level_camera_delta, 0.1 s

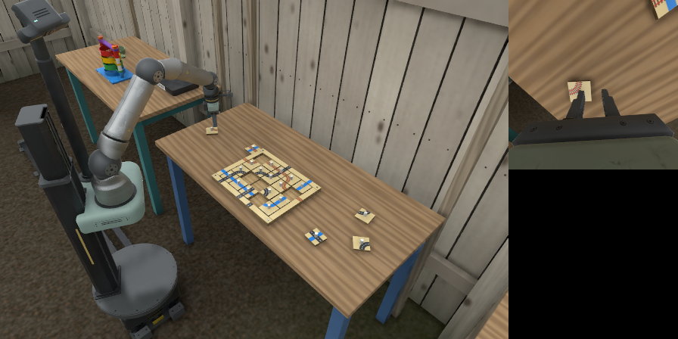R -196 949 1498, 3 100 -1, 15 -1 -99, 31. Base. Camera 1809, 0 64 77, 100 0 0

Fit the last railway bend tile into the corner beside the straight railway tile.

R480513527501496503500
